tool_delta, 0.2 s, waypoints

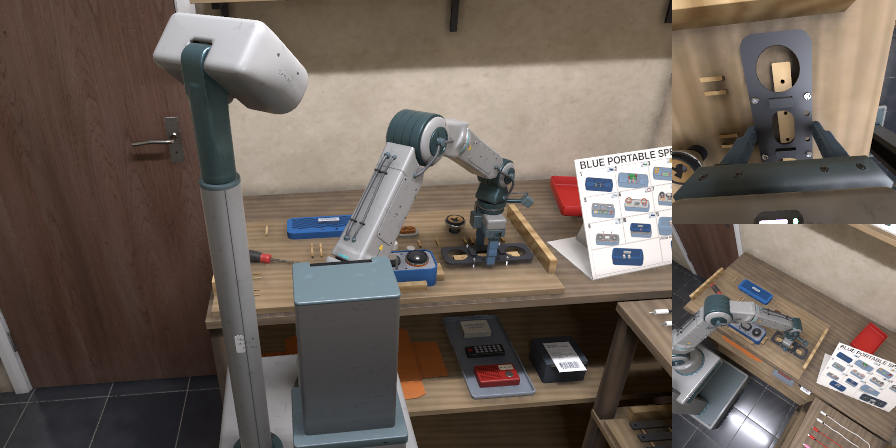R 365 774 1214, -1 100 0, 7 0 -100, 78. Base. Camera 820, -1 49 87, 100 2 0

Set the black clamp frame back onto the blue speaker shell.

R489500460500500500490
